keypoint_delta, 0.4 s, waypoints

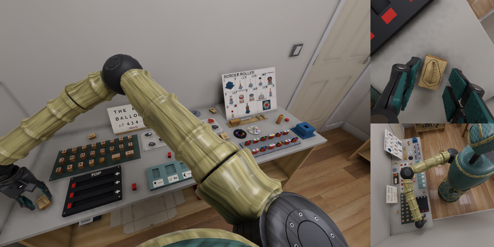R -586 634 295, 0 100 0, -60 0 -80, 46. Base. Head -40 40. Camera 681, 0 64 76, 100 0 0

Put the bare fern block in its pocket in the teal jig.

R501522499498500501498500501 B500500500
